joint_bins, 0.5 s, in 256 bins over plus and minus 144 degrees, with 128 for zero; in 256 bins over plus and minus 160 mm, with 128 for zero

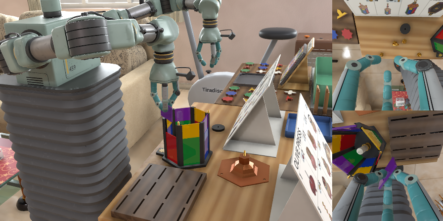R joints 105 20 -101 105 -107 98 -2, 450 -49 992, -2 -1 -100, -59 -81 2, 0, tips 0 -10 146, 5 4 146, -5 4 146. L joints 112 61 -108 99 -115 110 -59, 477 386 1018, 0 0 -100, 51 -86 0, 33, tips 0 25 146, 21 -12 147, -21 -12 147. Torso joints 360. Base. Camera 852 -962 1412, -37 84 -40, 92 38 -6

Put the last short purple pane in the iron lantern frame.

127 126 128 127 128 127 127 46 128 128 128 128 128 128 128 128 128 128 128 128 128 128 128 128 61 128 128 128 128 128 128 128 128 128 128 128 128 128
